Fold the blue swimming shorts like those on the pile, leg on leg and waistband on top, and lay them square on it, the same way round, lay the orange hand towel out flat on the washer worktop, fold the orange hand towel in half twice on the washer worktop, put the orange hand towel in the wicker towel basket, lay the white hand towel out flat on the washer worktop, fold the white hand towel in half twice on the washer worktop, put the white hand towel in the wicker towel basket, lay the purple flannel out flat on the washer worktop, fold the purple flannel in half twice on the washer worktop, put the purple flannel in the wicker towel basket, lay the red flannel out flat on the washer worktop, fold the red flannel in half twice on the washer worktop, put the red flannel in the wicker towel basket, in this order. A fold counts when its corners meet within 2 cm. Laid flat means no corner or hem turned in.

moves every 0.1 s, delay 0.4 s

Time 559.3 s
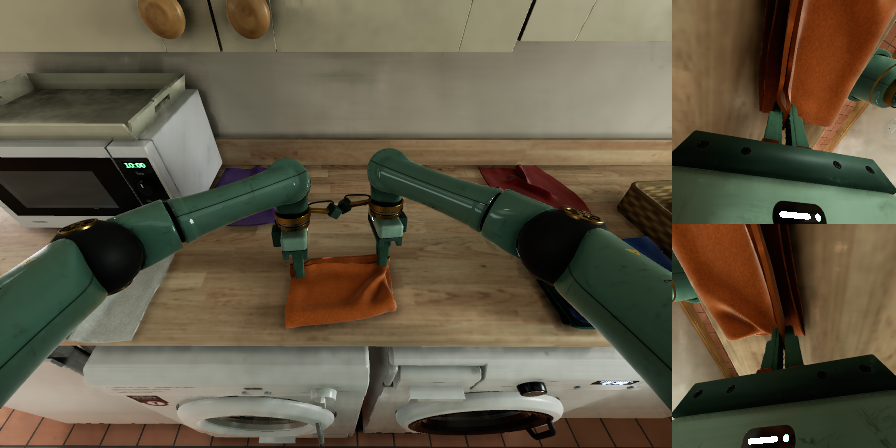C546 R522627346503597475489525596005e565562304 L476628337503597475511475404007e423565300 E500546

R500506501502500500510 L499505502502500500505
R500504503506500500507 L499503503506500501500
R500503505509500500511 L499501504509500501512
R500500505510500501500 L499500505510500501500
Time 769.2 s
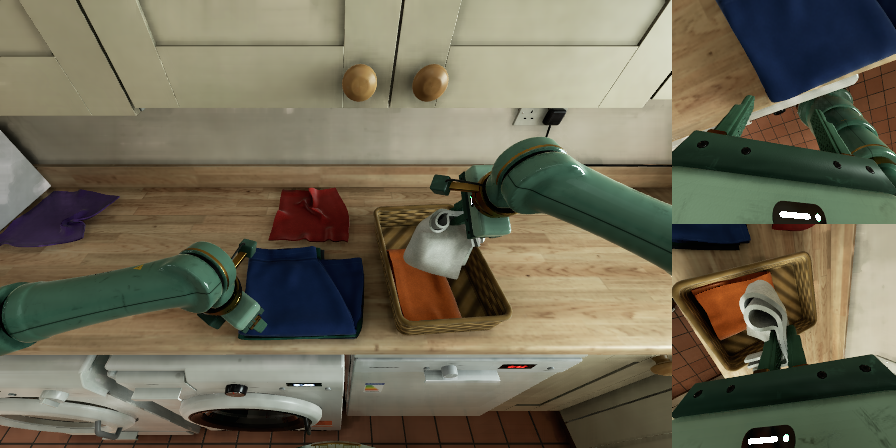C546 R555593351496583555495445583010e614560280 L451628313500597524583514446080e384572275 E500546

R499508523
R499507523503500500500
R498507523504500500500
R498507523504500500500
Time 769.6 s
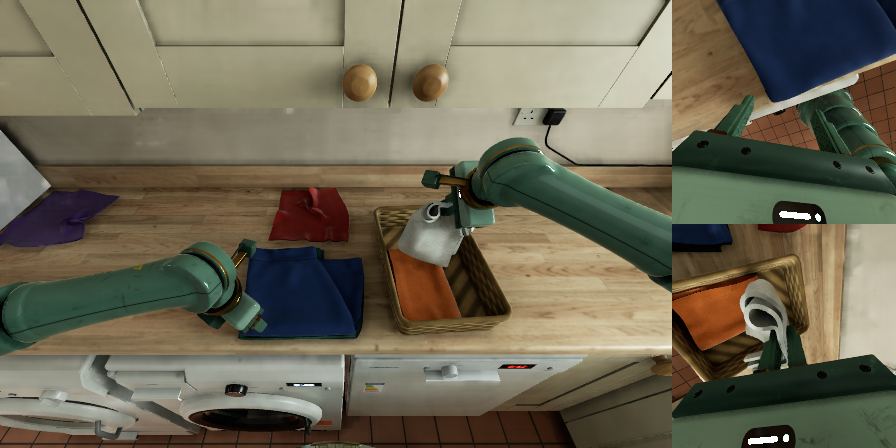C546 R554597361496581559495441581010e610564283 L451628313500597524583514446080e384572275 E500546

R498507523
R498506524503499500500
R498506524503499500500
R499506524503500500500
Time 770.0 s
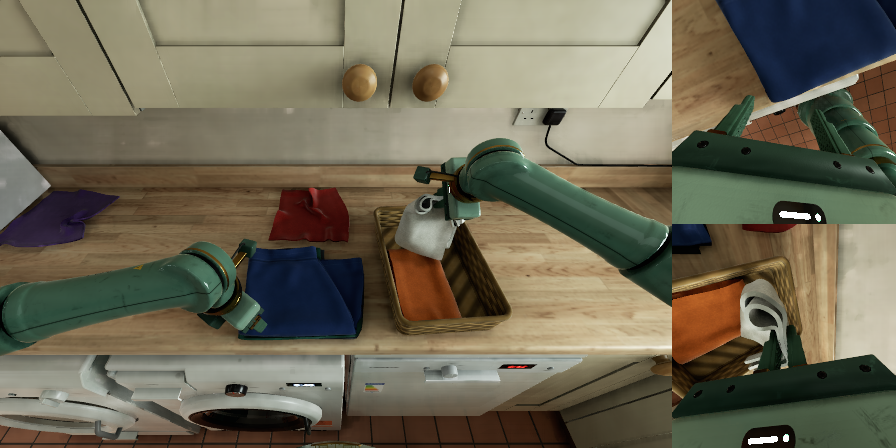C546 R553600372496579561495438579010e605566287 L451628313500597524583514446080e384572275 E500546

R499506523
R498506523503500500500
R498507523
R498508523
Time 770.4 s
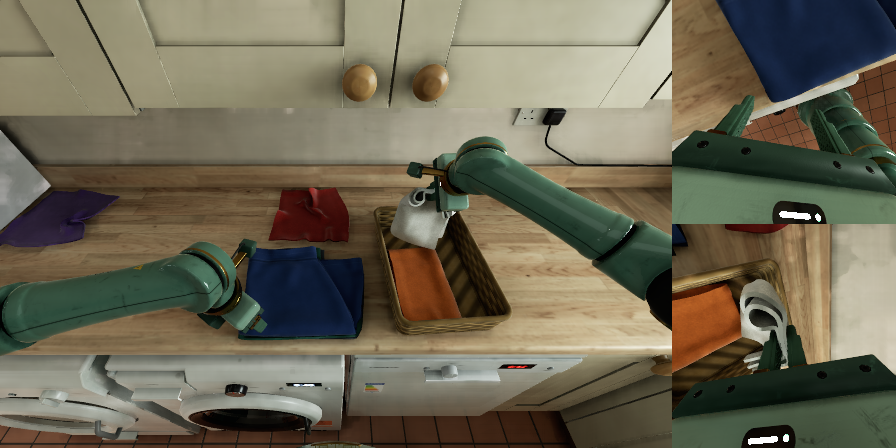C546 R552603381495577563495437577010e600567290 L451628313500597524583514446080e384572275 E500546

R499510523502500499500
R499512522
R499514514
R499516505
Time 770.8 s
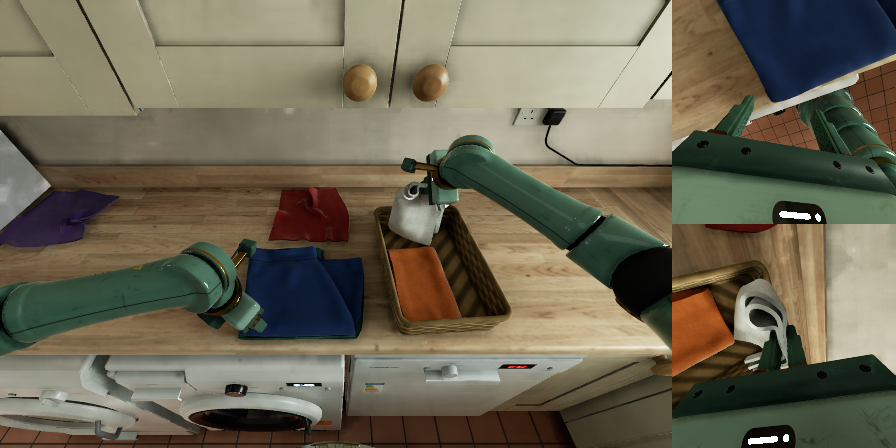C546 R552607392495576565495435576010e591567295 L451628313499597524583514446080e384572275 E500546

R501519495
R501520488
R501520484
R501519483
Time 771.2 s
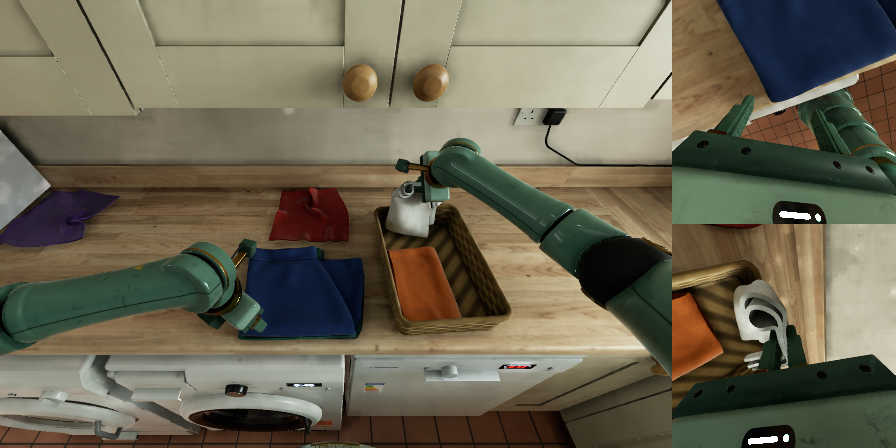C546 R551614399496576565495435576010e584568298 L451628313500597524583514446080e384572275 E500546

R501518483
R501517482
R501516481499500500500
R501516480
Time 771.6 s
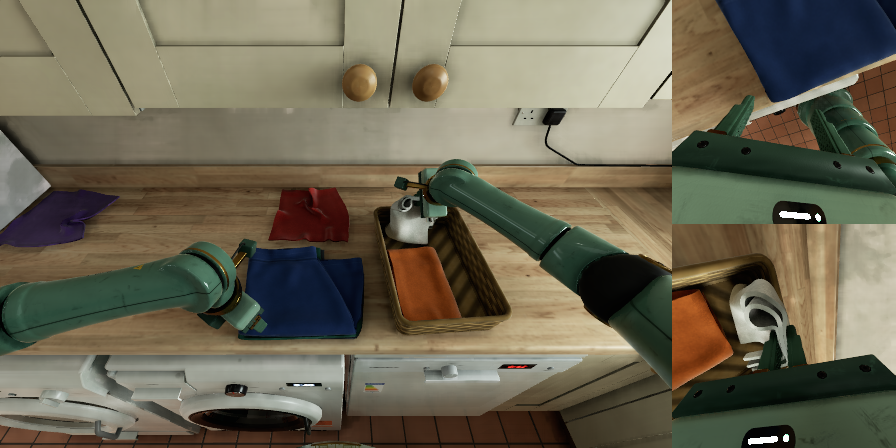C546 R552622393496575566495434575010e587573294 L451628313500597524583514446080e383572275 E500546

R501515479499500500500
R501515479499499500500
R501514479498499500500
R501514479498500500500
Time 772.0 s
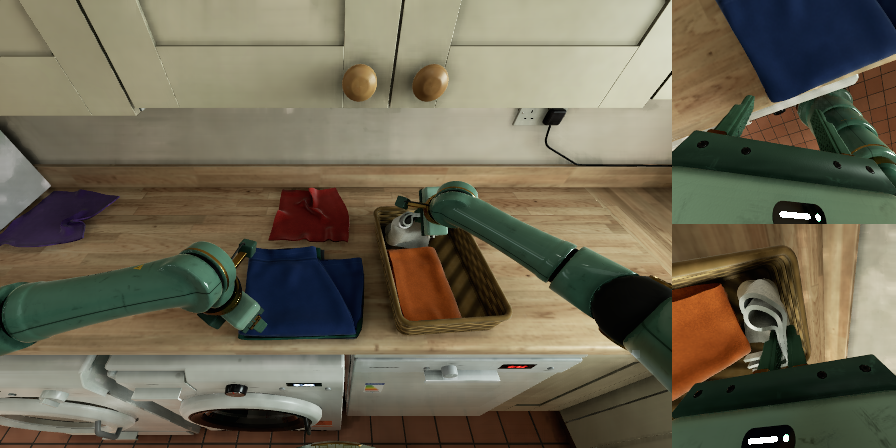C546 R552630385496576565495435576010e591578289 L451628313500597524583514446080e383572275 E500546

R502513478497500500500
R501513478497500500500
R502512477497500500500
R502512477496500500500
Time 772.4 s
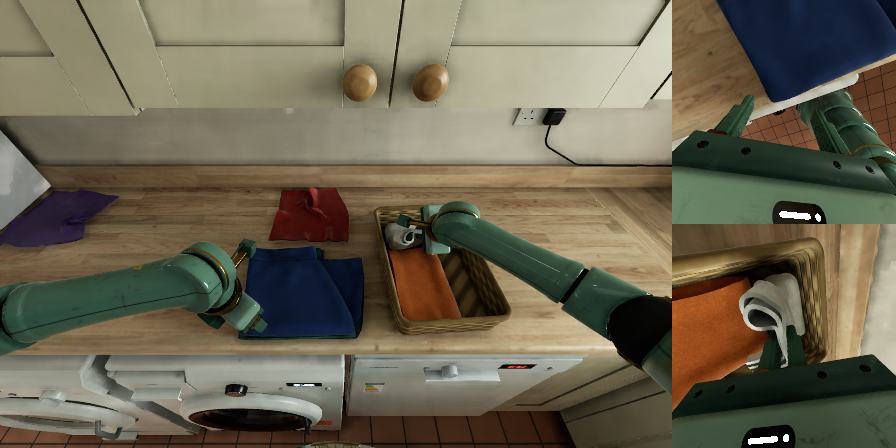C546 R553636376496578563495437578010e595581284 L451628313500597524583514446080e383572275 E500546

R501510480496500499500
R501508482496500499500
R500505486497500500500
R501504490497500500500
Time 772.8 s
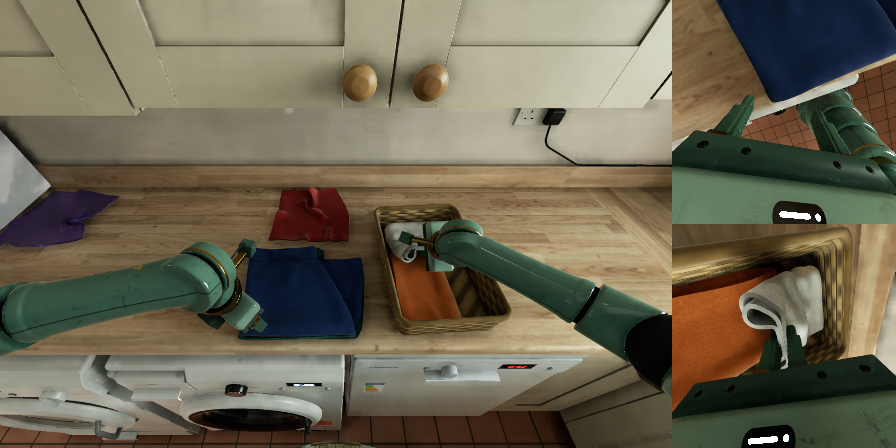C546 R554642367496581559495441580010e599583279 L451628313500597524583514446080e383572275 E500546

R501502495
R500501498
R500500499
hold
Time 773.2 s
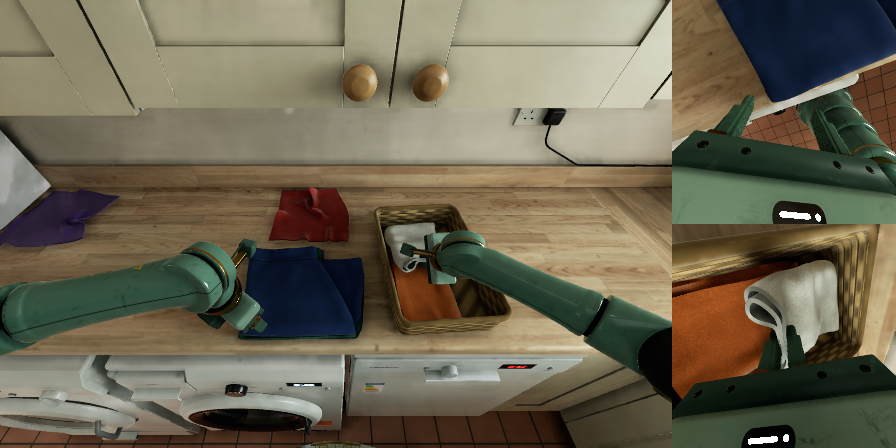C546 R554644361496583556494444583010e601583276 L451628313500597524583514446080e384572275 E500546

hold
hold
R500499500499500500500
R500500499
R500504498498500500500
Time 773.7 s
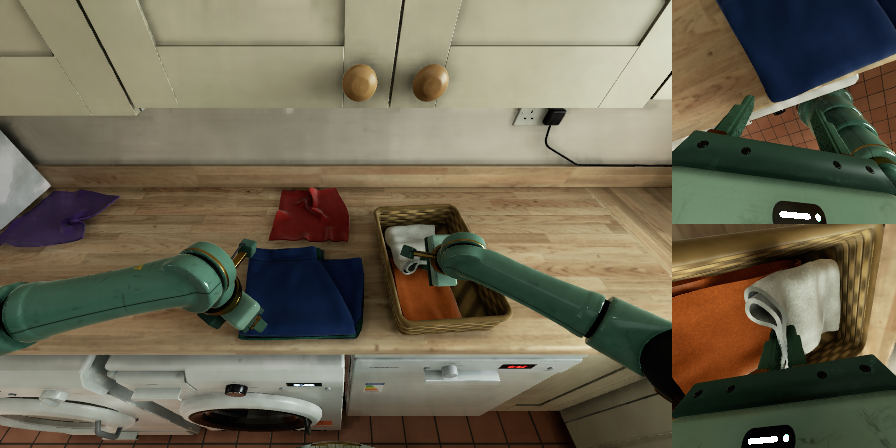C546 R554645360496583555494445583010e601583276 L451628313500597524583514446080e383572275 E500546

R500508496
R500511495497500500500
R500513495496500500500
R500513496496500499500
R499511497496500499500
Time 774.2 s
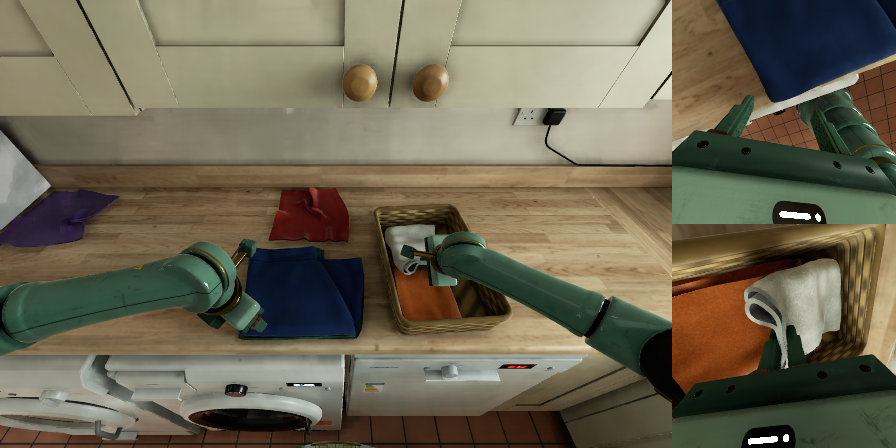C546 R554646360496584554495446584010e601584276 L451628313500597524583514446080e384572275 E500546

R500508498496500500500
R500506498
hold
hold
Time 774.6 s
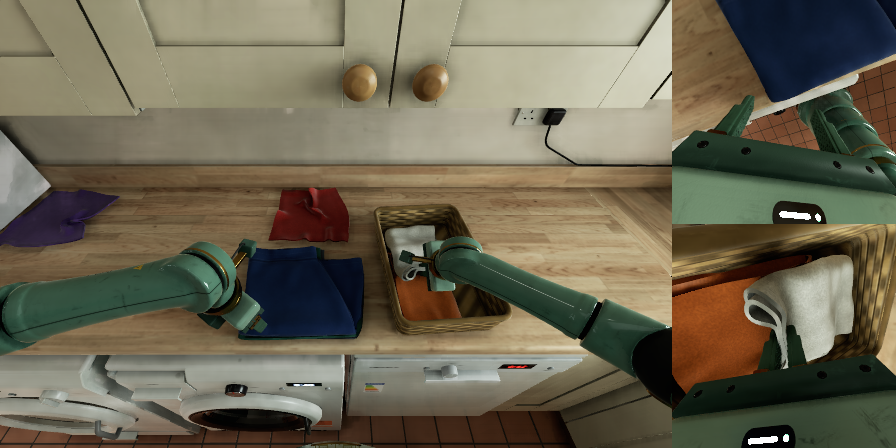C546 R554651358497586550494450586010e599585277 L451628313500597524583514446080e384572275 E500546

hold
hold
R500501498495500500510
R500502496491500500522
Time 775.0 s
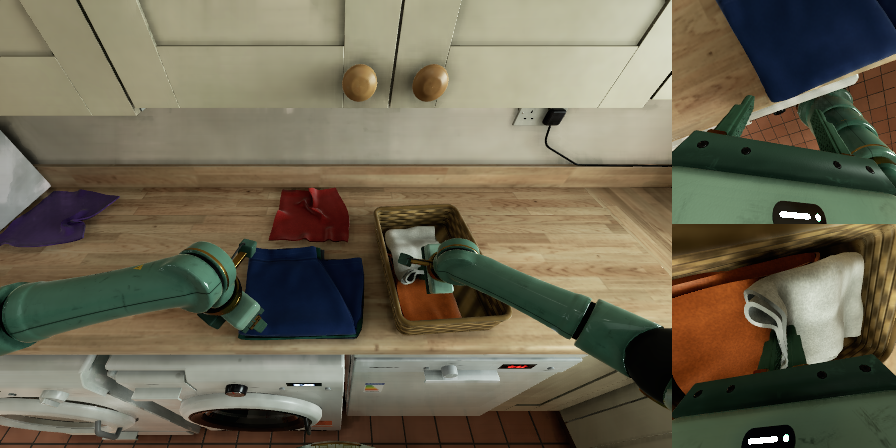C546 R554653358497587548494451587010e598585277 L451628313500597524583514446080e384572275 E500546

R501502494487500499500
R501501493485500499514
R500500491484500499500
R500498491485500499508
R500495492488500499500
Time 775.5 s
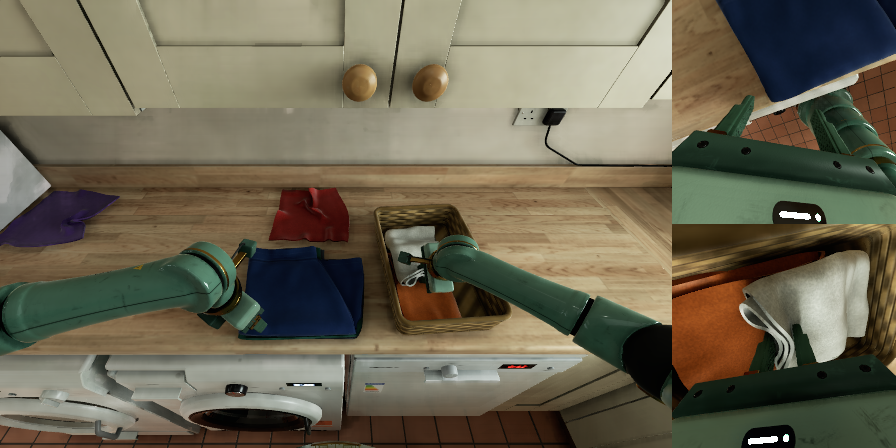C546 R554654357497590543494457590032e598585279 L451628313500597524583514446080e383572275 E500546

R500491495492500500504e498491509
R500488497495500500500
R500484498
R500484498500500500500
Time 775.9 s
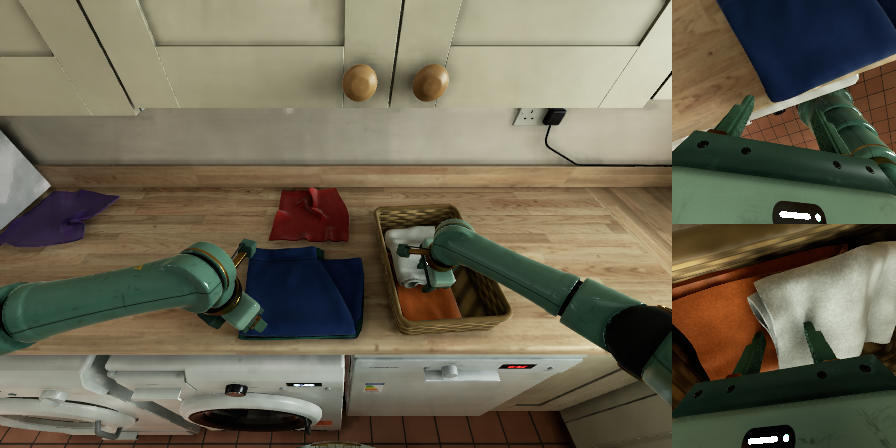C546 R554653353499598521493479598054e593582284 L451628313500597524583514446080e384572275 E500546

R500484499501500500500
R500485499502500500500
R499485499502500500503
R499485499502500500500
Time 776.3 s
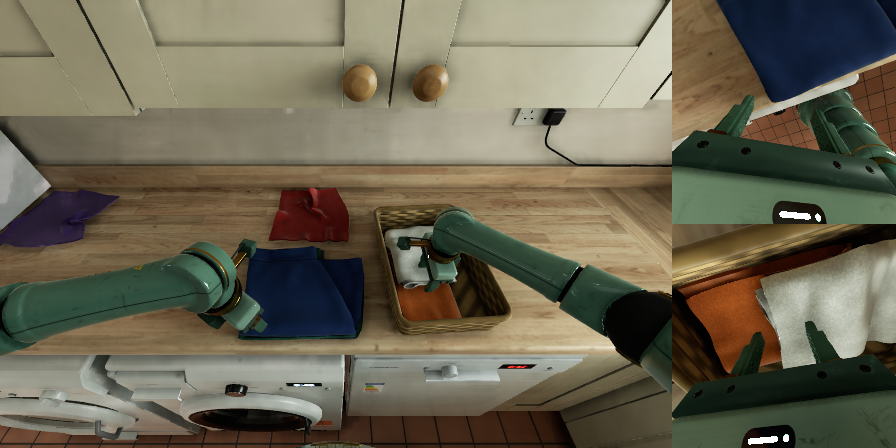C546 R554648352499599515493485599058e595578286 L451628313500597524583514446080e384572275 E500546

R498485499
R499487499501500500500
R500489499501500500500
R499492499
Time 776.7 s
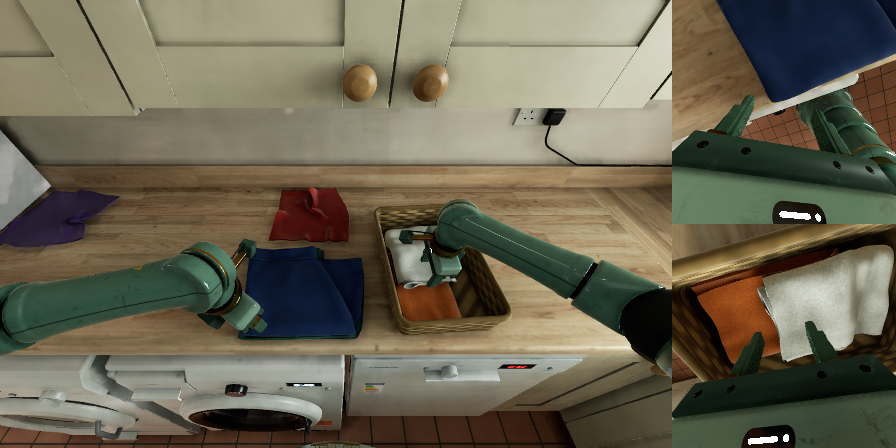C546 R554642352499598517493483598061e598576285 L451628313500597524583514446080e384572275 E500546

R499494499501500500500
hold
hold
hold
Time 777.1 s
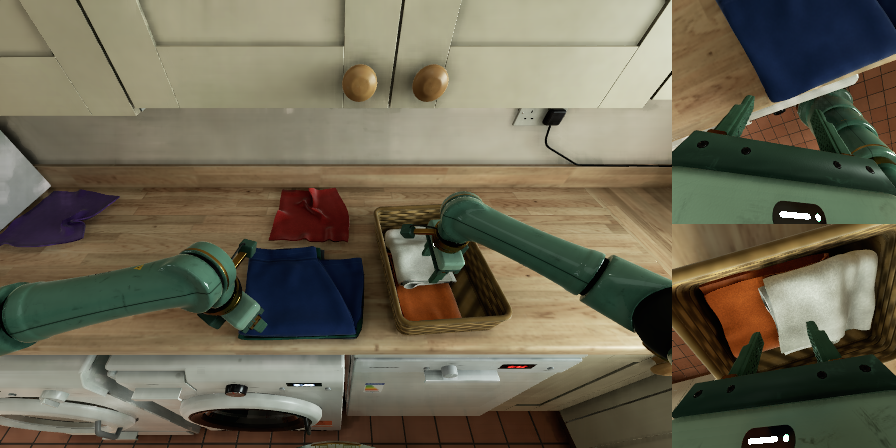C546 R554637351499598519493481598061e600575285 L451628313500597524583514446080e384572275 E500546

R499492495501504501505 L499496499501498500503
R498482491503508502512 L498492499502497499507
R497475487504512503500 L497489499502496499500
R496473484504514503508 L497487499502494498504
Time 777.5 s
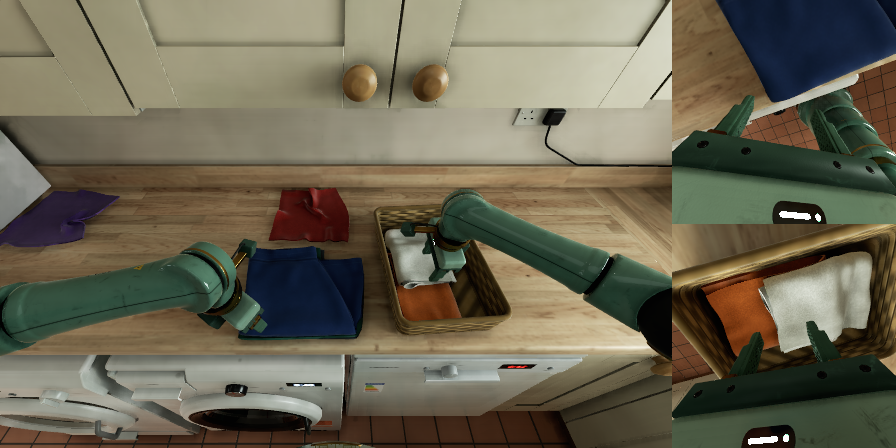C546 R554635351499598520493480598061e600574285 L451628313500597524583514446080e384572275 E500546

R495476484505515504500 L497487500503494498500
R496480484505516504504 L496489501503494499500
R496485483503516504500 L496491502502495499500
R496488483501516505505 L497492503502497499504
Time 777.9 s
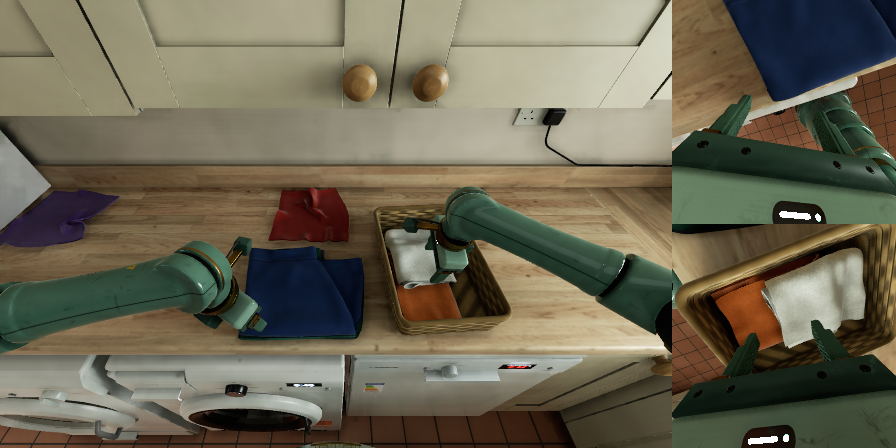C546 R553628347499597525507475597081e605572283 L450625313499596527586514450091e382570274 E500546

R496490483501516505500 L498493504502497499500
R495491483501515505505 L498493506502497499503
R496493483501515505500 L498494507501497499500
R496494484501515505503 L498494507501497499500
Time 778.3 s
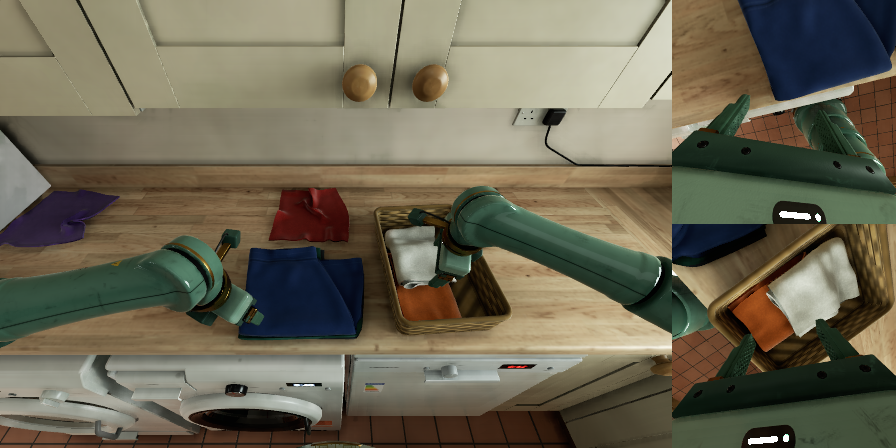C546 R551620340499595531528471591085e609570281 L448621314499595530589514457091e381568274 E500546

R496496486501514505500 L499495507502497499500
R497497488501512504500 L499497507
R498498490500509503500 L499499506501499500500
R499499493500506502500 L499499504501499500503
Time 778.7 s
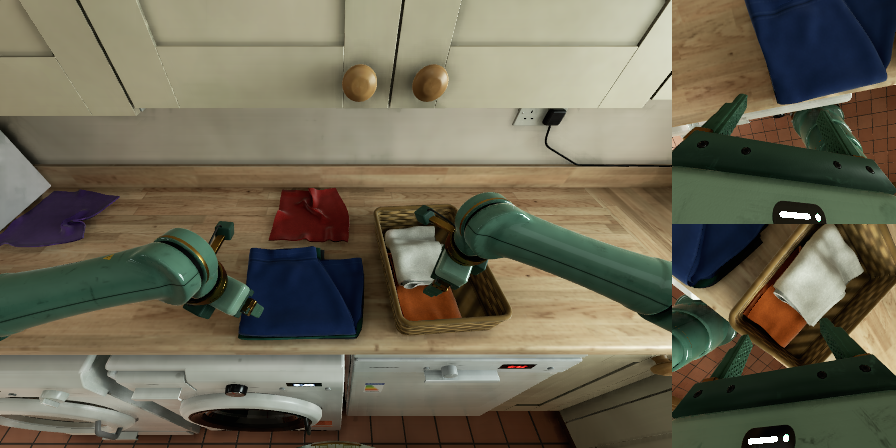C546 R549616332499594533553472580098e612569278 L447618316499595532592514462098e380567274 E500546

L500499502
R500500499500501500503
R500500499500500500500
hold
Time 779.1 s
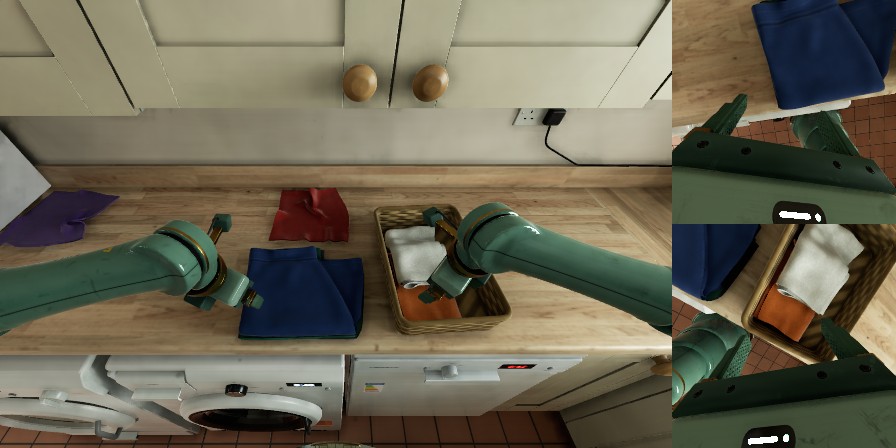C546 R548615327499594534567475570098e613569277 L447617319499594534593514465098e380567274 E500546

hold
hold
hold
B500503500
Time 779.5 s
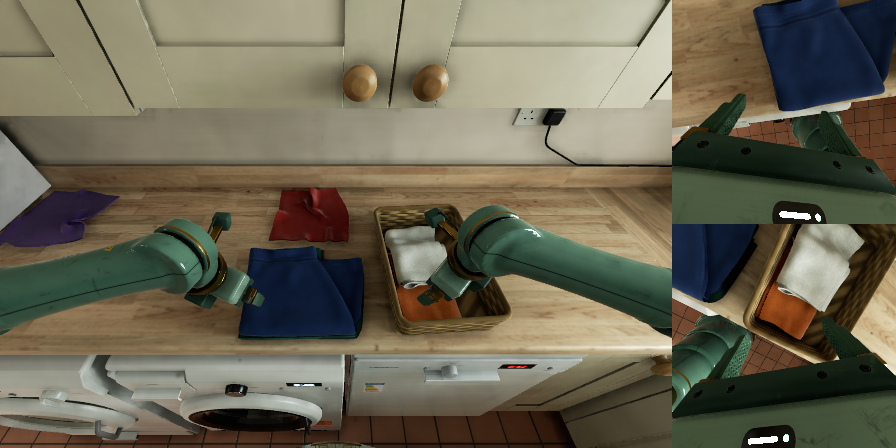C546 R548615327499594535568475569101e613569276 L447616320499594535593514465101e380567274 E500546

B500506500
R498499500 B500510500
B500513500
B500516500
B500520500
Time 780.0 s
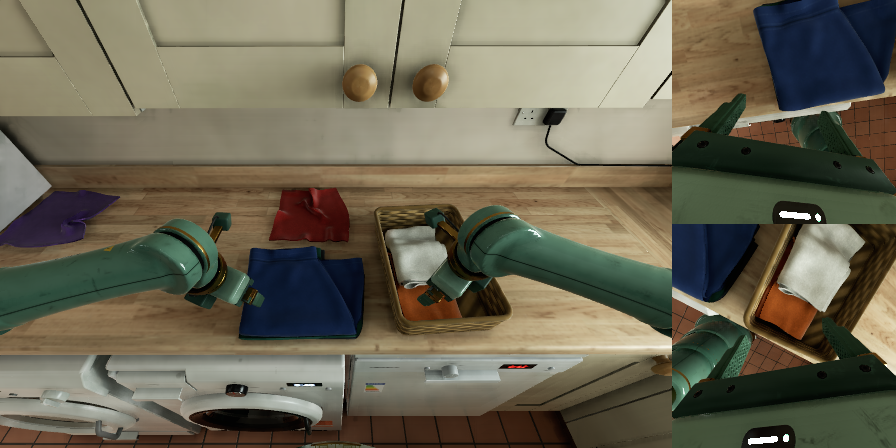C546 R548615327499594534568475569101e612569276 L447616320499594535593514465101e380567274 E500546

B500523500
B501526500
B501529500
B500532500
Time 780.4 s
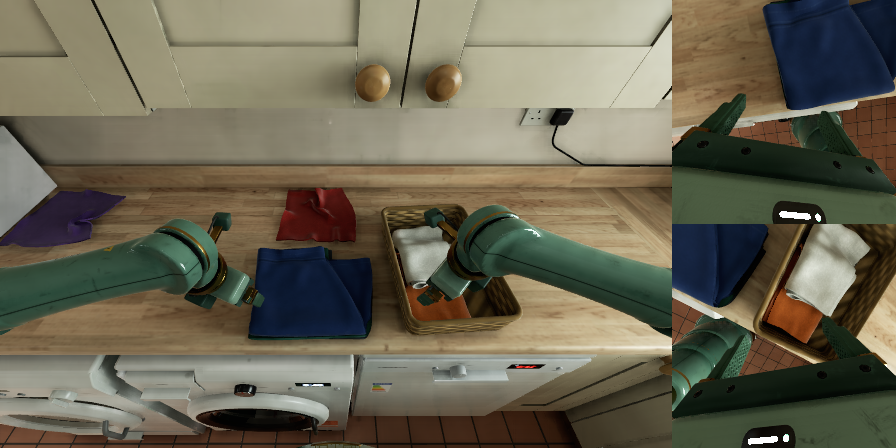C546 R548615327499594534568475569101e612569277 L447616320499594535593514465101e380567274 E500546

B500535500
B500537500
B501540500
B501543500
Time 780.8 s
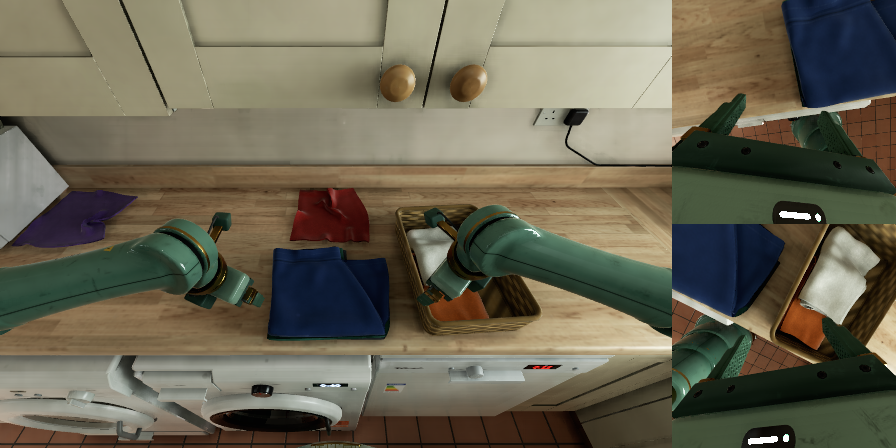C546 R548615327499594534568475569101e612569276 L447617319499594534593514465101e380567274 E500546

B500545500
B500547500
B501549500
B501551500
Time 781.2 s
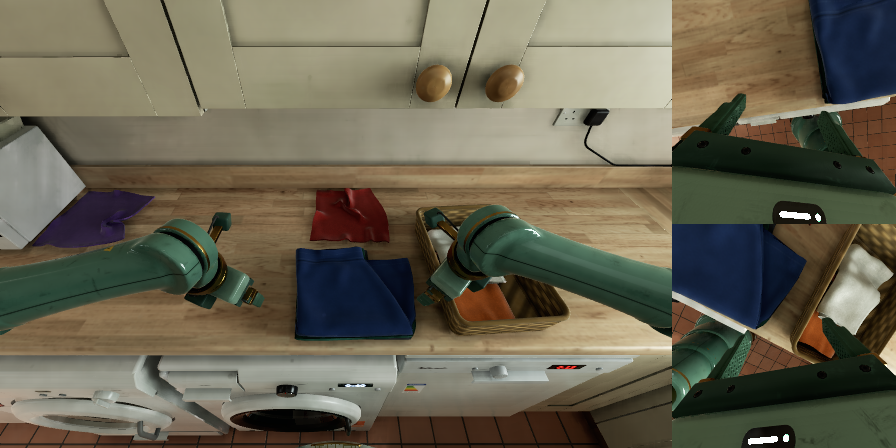C546 R548615327499594535568475569101e612569277 L447616320499594535593514465101e380567274 E500546

B500553500
B500554500
B501555500
B501557500
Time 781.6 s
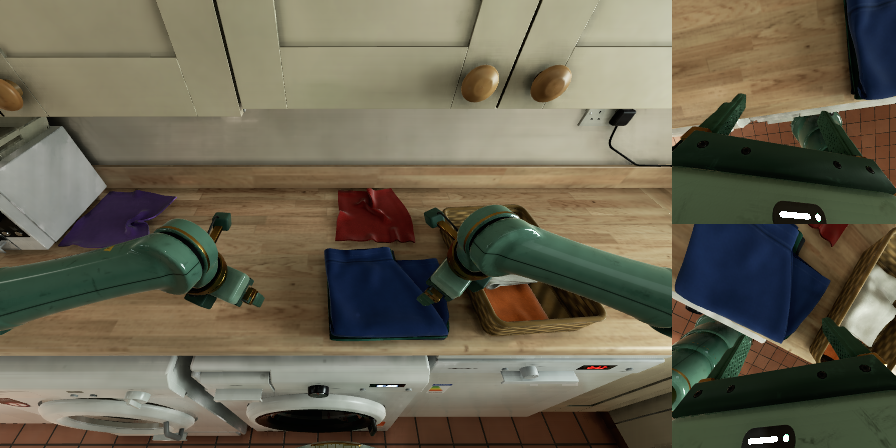C546 R548615327499594535568475569101e615569277 L447616320499594535593514465101e383567275 E500546

B501558500
B501558500
B500559500
B500560500
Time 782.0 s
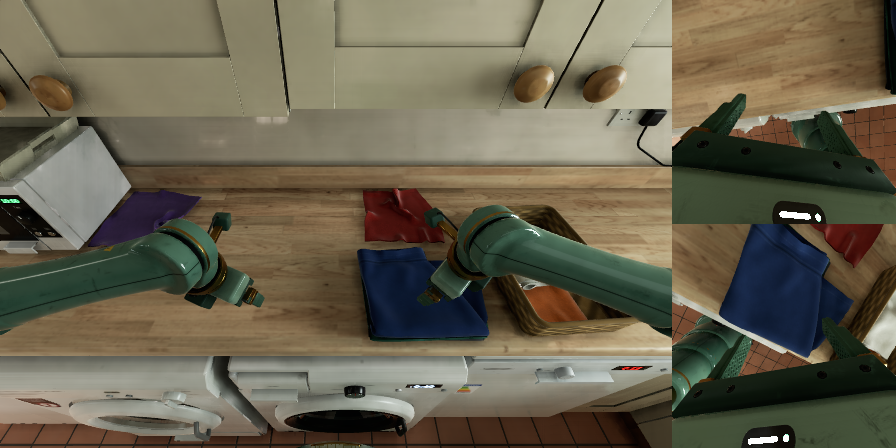C546 R548615327499594535568475569101e616569277 L447616320499594535593514465101e383567275 E500546

B501560499
B501560500
B500559500
B500559500
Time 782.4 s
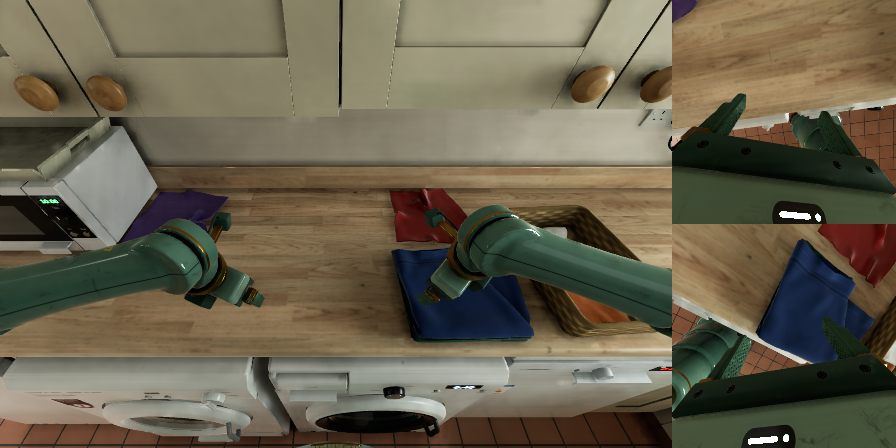C546 R548615327499594535568475569101e613569277 L447616320499594535593514465101e380567275 E500546

B501559500
B501558500
B501557500
B501556500
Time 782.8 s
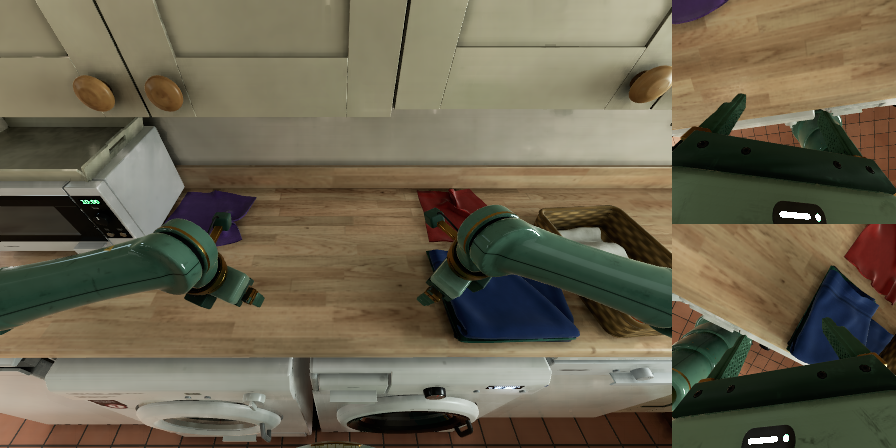C546 R548615327499594534568475569101e613569277 L447617320499594535593514465101e380567274 E500546

B500554500
B500553500
B501552500
B501550500
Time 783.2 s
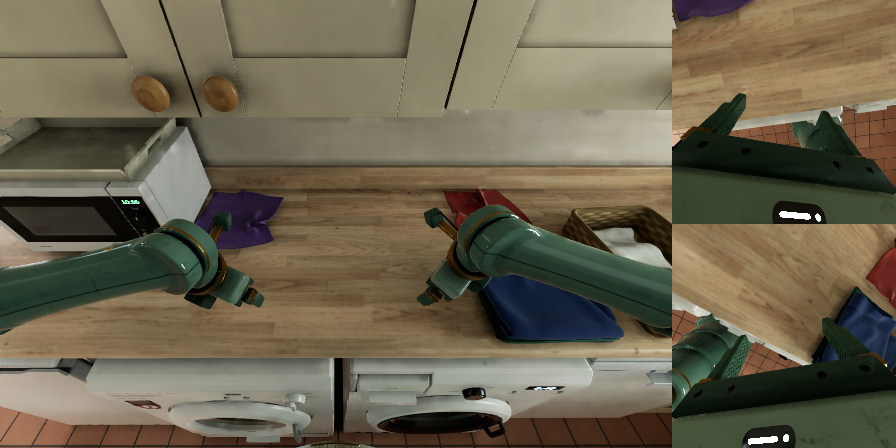C546 R548615327499594534568475569101e616569276 L447617320499594535593514465101e383567274 E500546

B500547500
B500545500
B501543500
B501541500
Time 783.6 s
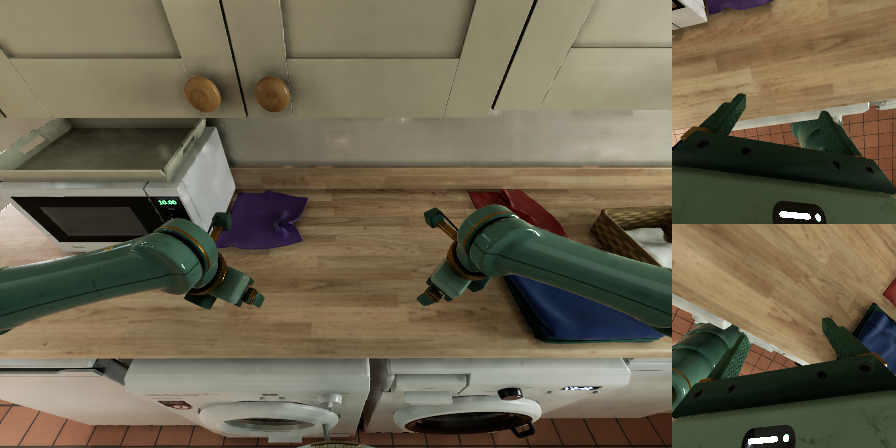C546 R548615327499594535568475569101e613569277 L447617320499594535593514465101e381567274 E500546

B500538500
B500536500
B500533500
B500530500
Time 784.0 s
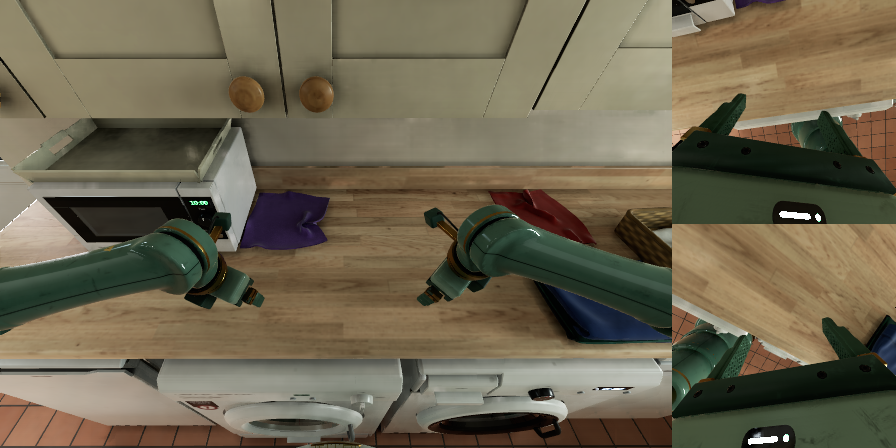C546 R548615327499594535568475569101e613569277 L447616320499594535593514465101e380567275 E500546

B500527500
B501523500
B501520500
B500517500
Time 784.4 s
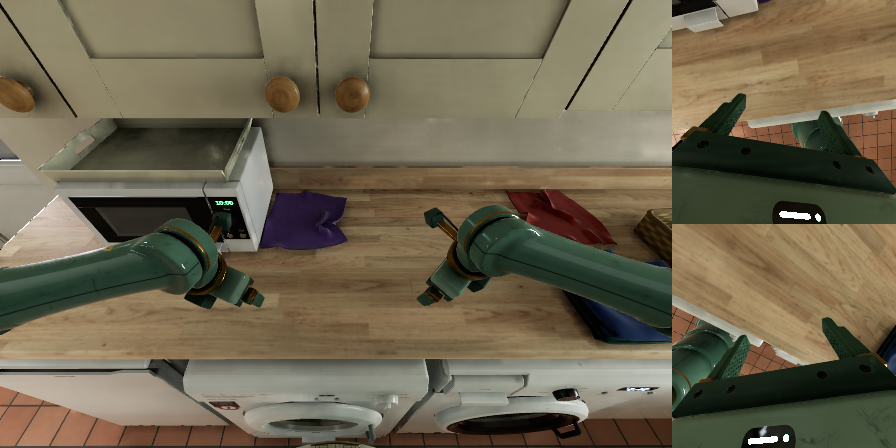C546 R548615327499594535568475569101e613569277 L447616320499594535593514465101e381567275 E500546

B500514499
B500511500
B500508500
hold
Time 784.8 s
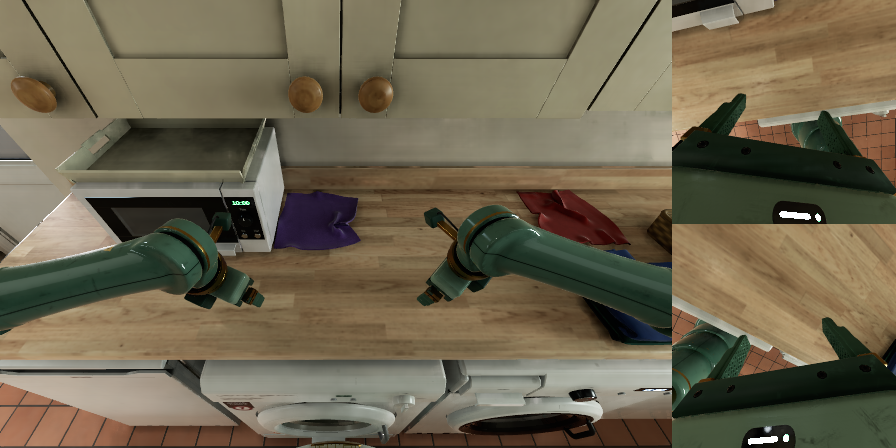C546 R548615327499594534568475569101e613569276 L447617319499594534593514465101e380567274 E500546

hold
hold
hold
hold
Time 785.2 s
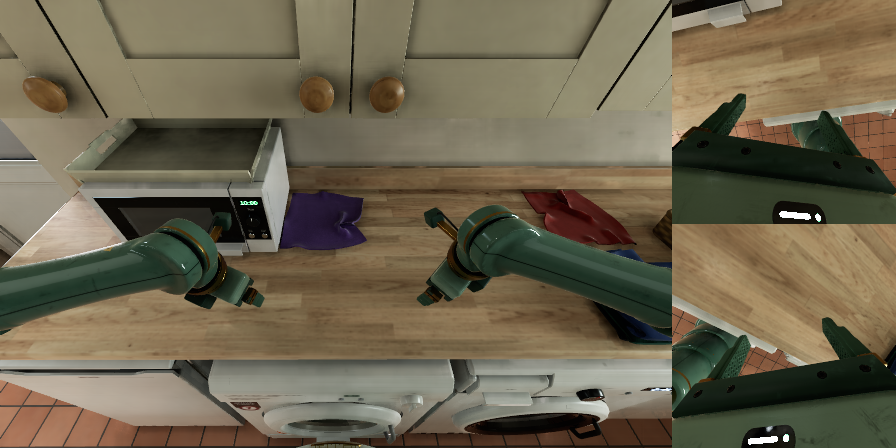C546 R548615327499594535568475569101e613569277 L447617320499594535593514465101e381567274 E500546

hold
R500501500 L500501500
R501507500e501505501 L501507500e500507500
R500514499e501512502 L500514499e500515501
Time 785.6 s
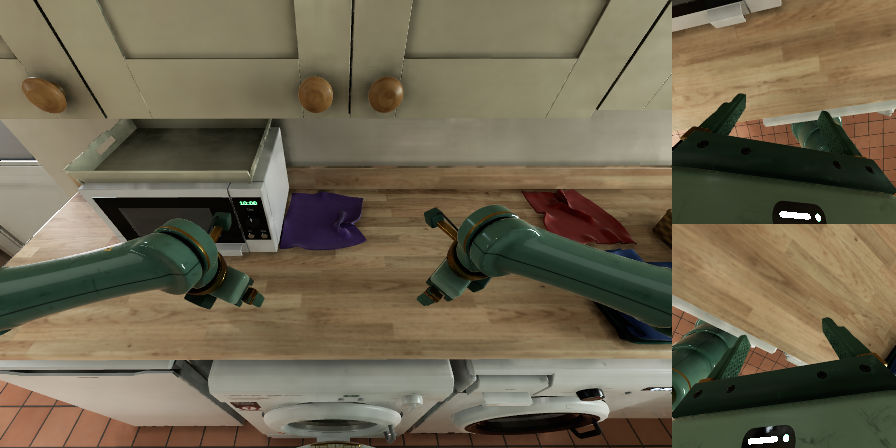C546 R548615327499594535568475569101e613569277 L447616320499594535593514465101e380567274 E500546

R500521500e501518502 L499521499e499521501
R500525501e501521502 L500526500e500523501
R500525500e501522501 L500526500e500524501
R500523499e501522502 L500523500e500523501
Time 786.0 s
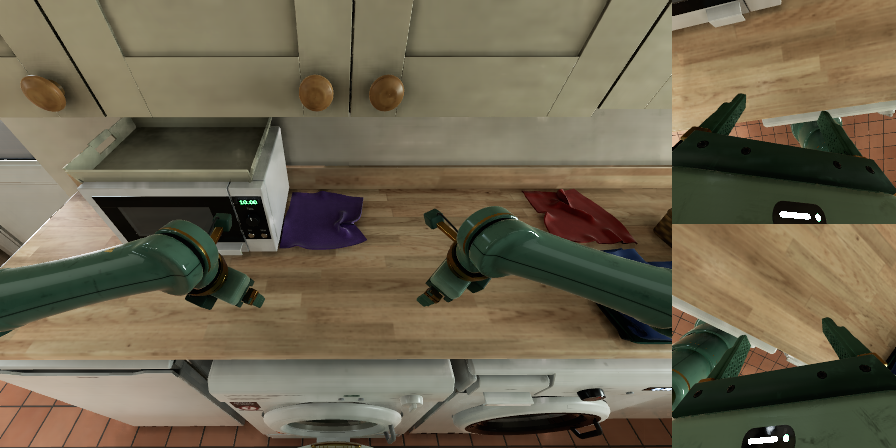C546 R548616327499594534568475569101e613569277 L447617319499594534593514465101e380567274 E500546

R500522499e501521502 L500522500e499523501
R500521500e501521502 L500521500e500522502
R500521500e501520502 L500520500e499521502
R500520500e501520503 L500519500e499521502
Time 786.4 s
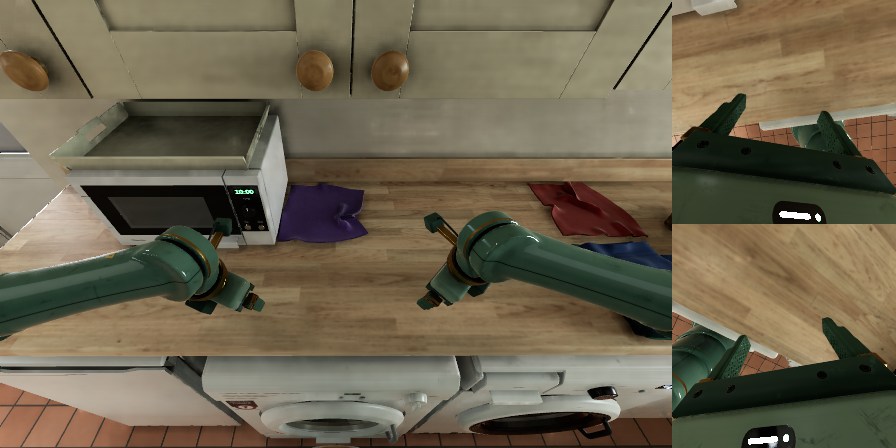C546 R548617326499594534568475569101e613568276 L447618318499594534593514465101e380566273 E500546

R500520500e501520503 L500520499e499522502
R500519500e501520503 L500520499e499521502
R500515499e502518504 L500516500e499518503
R500508499e502512504 L500508500e499513504
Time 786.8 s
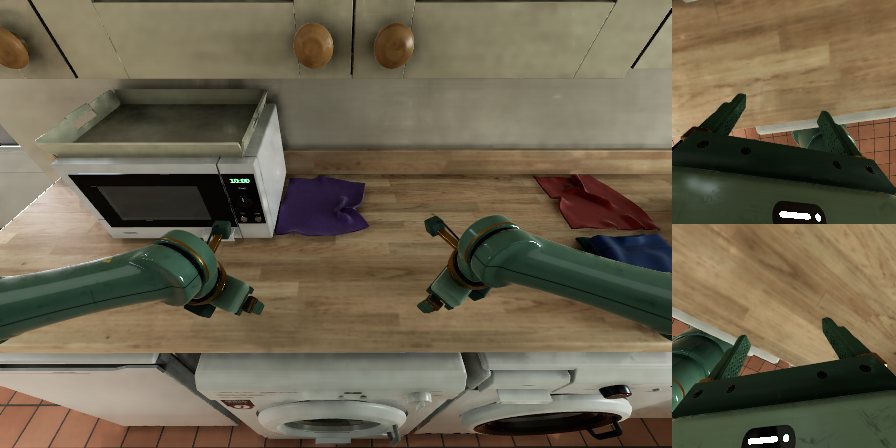C546 R548617324499594534568475569101e614567275 L447618317499594535593514465101e380567272 E500546

Re501504502
hold
L500500499
hold
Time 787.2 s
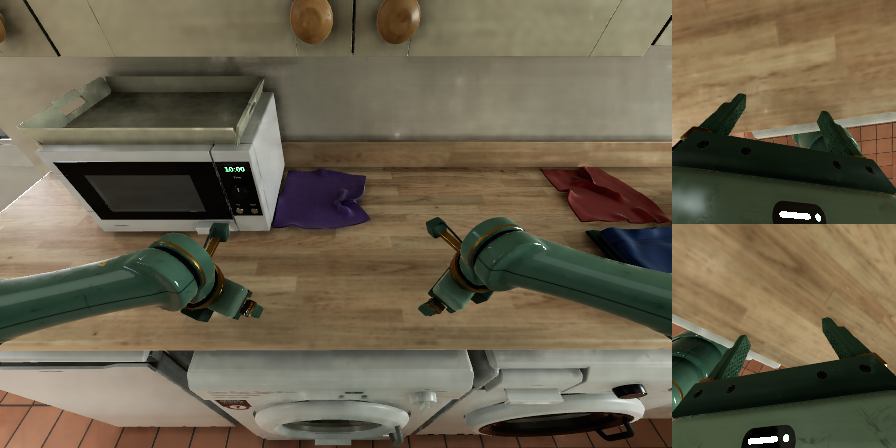C546 R548615322499594534568475569101e614567275 L447616314499594535593514465101e379567272 E500546

hold
R495500507501497498491 L505500507501499499494
R489500514502493497477 L510500515502497499485
R484501521503489496500 L515500524503495498500
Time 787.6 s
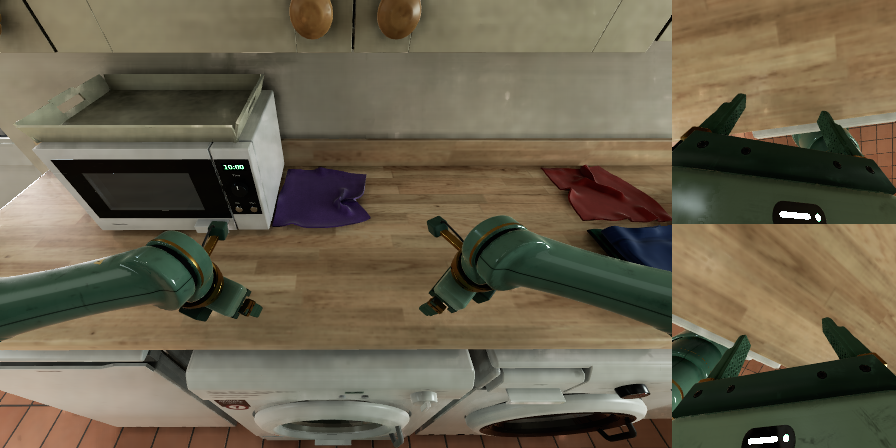C546 R548615322499594534568475569101e614567275 L447616314499594535593514465101e379567272 E500546

R482501525504487495487 L518501529503495498491
R481500527504486494500 L518501531504495497500
R480501528504486494486 L518500531505494497491
R480502529504486494500 L517501531505494497500
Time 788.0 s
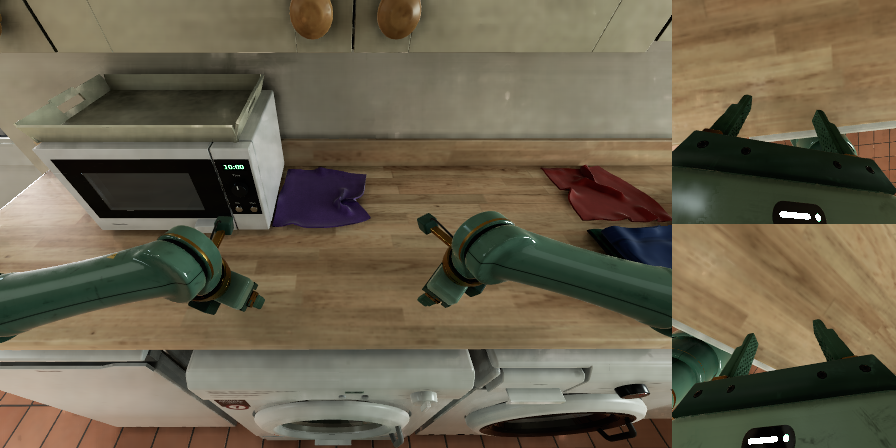C546 R544615327499593537560471574078e610569279 L451617320499593537594513469086e384569276 E500546

R481501529505486494488 L516501532504495497492
R482501529505486494500 L514501533504495497500
R482502530504487494491 L512502533504494497495
R482503531504487494500 L511503533504494497500
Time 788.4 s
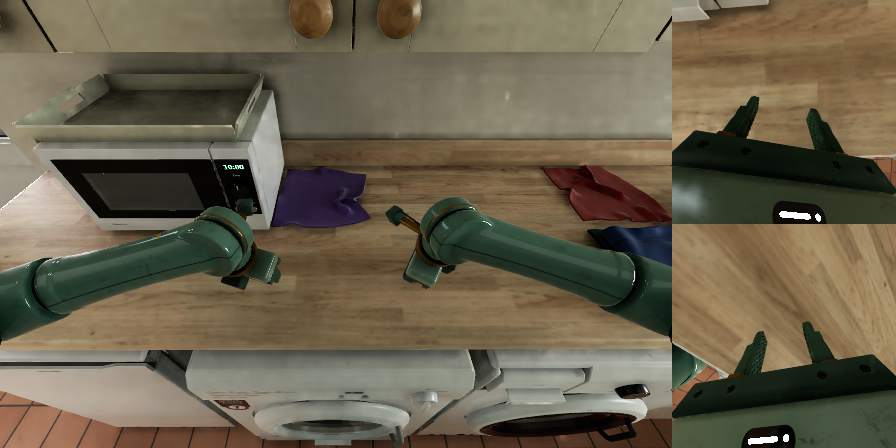C546 R535616339500591542541462583051e600571287 L458617334499591542597511478068e393572283 E500546

R482503532504488494491 L510503533504495497496
R482504533504488494500 L510503534504495497500
R482505533504488494491 L510504534504495497495
R483506533503488493500 L510506534504495497500
